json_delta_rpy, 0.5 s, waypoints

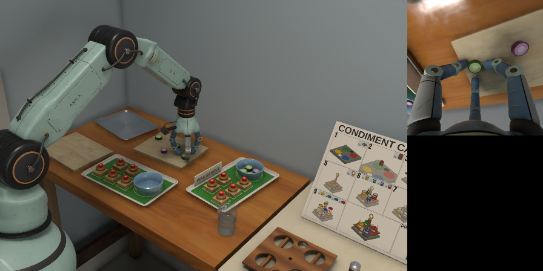R 567 -46 834, 0 0 -100, 71 70 0, 38, tips 0 -27 146, 23 13 147, -23 14 147. Base. Camera -535 -900 1663, 72 51 -48, 59 -81 3

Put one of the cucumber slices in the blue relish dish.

{"arm": {"position": {"x": 0.2, "y": 0.0, "z": -6.1}, "rotation": {"roll": 0.0, "pitch": -0.1, "yaw": -0.5}, "grip": 0.22, "thumb": {"thumb_x": 0.0, "thumb_y": 4.0, "thumb_z": 0.0}, "index": {"index_x": -5.0, "index_y": -2.0, "index_z": 0.0}, "middle": {"middle_x": 5.0, "middle_y": -3.0, "middle_z": 0.0}}, "base": {"forward": 0.3, "left": 0.1, "turn_left": 0.0}}
